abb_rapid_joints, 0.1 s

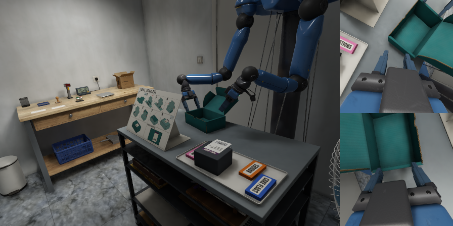R joints 17 16 79 32 -106 -104, 508 -225 84, -3 54 -84, 100 6 0, 82. L joints -6 0 113 27 -90 -45, 488 67 160, 30 -50 -82, -84 -54 2, 45. Torso joints 830. Base. Camera 1144 865 500, -37 -87 -33, -90 42 -9
T_ROB_R: MoveAbsJ [16.6,16.3,79.3,31.8,-105.6,-103.7], vmax, fine, tool0;
T_ROB_R: g_MoveTo 81.5;
T_ROB_L: MoveAbsJ [-6.4,0.3,112.6,27.3,-89.8,-45.2], vmax, fine, tool0;
T_ROB_L: g_MoveTo 44.7;
Set_torso [829.9];
Set_base [0.0,0.0,0.0];

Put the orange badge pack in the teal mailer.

T_ROB_R: MoveAbsJ [16.1,16.2,77.7,30.7,-104.0,-103.9], vmax, fine, tool0;
T_ROB_R: g_MoveTo 82.0;
T_ROB_L: MoveAbsJ [-3.3,2.0,110.2,20.4,-87.0,-36.0], vmax, fine, tool0;
T_ROB_L: g_MoveTo 66.3;
Set_torso [829.0];
Set_base [0.1,0.0,0.0];
